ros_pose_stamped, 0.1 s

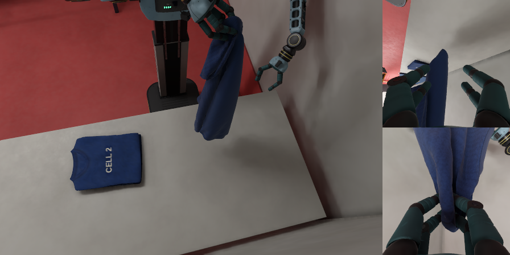R 514 60 800, 56 67 -50, -77 64 0, 0, tips 18 -9 132, 19 7 132, -19 7 132, -19 -4 132. L 439 352 321, 41 -58 -71, 82 57 0, 60, tips 19 38 131, 19 -38 131, -19 -38 131, -19 38 131. Base. Camera 989 -185 1362, -36 13 -93, 22 97 5
right_pose: {position: {x: 0.5143, y: 0.0602, z: 0.8000}, orientation: {x: -0.368, y: 0.783, z: 0.212, w: 0.454}}
right_gripper: {position: 0.0000}
right_thumb: {thumb_x: 0.0183, thumb_y: -0.0085, thumb_z: 0.1322}
right_index: {index_x: 0.0186, index_y: 0.0070, index_z: 0.1325}
right_middle: {middle_x: -0.0186, middle_y: 0.0075, middle_z: 0.1323}
right_ring: {ring_x: -0.0186, ring_y: -0.0044, ring_z: 0.1317}
left_pose: {position: {x: 0.4389, y: 0.3520, z: 0.3207}, orientation: {x: 0.426, y: 0.819, z: -0.177, w: 0.341}}
left_gripper: {position: 0.0598}
left_thumb: {thumb_x: 0.0186, thumb_y: 0.0384, thumb_z: 0.1311}
left_index: {index_x: 0.0186, index_y: -0.0376, index_z: 0.1309}
left_middle: {middle_x: -0.0186, middle_y: -0.0384, middle_z: 0.1309}
left_ring: {ring_x: -0.0186, ring_y: 0.0381, ring_z: 0.1307}
base: {forward: 0.0000, left: 0.0000, turn_left: 0.000}

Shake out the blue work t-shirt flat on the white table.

right_pose: {position: {x: 0.5148, y: 0.0599, z: 0.8014}, orientation: {x: -0.329, y: 0.801, z: 0.230, w: 0.444}}
right_thumb: {thumb_x: 0.0186, thumb_y: 0.0194, thumb_z: 0.1142}
right_index: {index_x: 0.0186, index_y: -0.0323, index_z: 0.1028}
right_middle: {middle_x: -0.0186, middle_y: -0.0304, middle_z: 0.1033}
right_ring: {ring_x: -0.0186, ring_y: 0.0318, ring_z: 0.1027}
left_gripper: {position: 0.0600}
left_thumb: {thumb_x: 0.0186, thumb_y: 0.0384, thumb_z: 0.1310}
left_index: {index_x: 0.0186, index_y: -0.0379, index_z: 0.1309}
left_ring: {ring_x: -0.0186, ring_y: 0.0382, ring_z: 0.1306}
base: {forward: 0.0000, left: 0.0001, turn_left: 0.000}
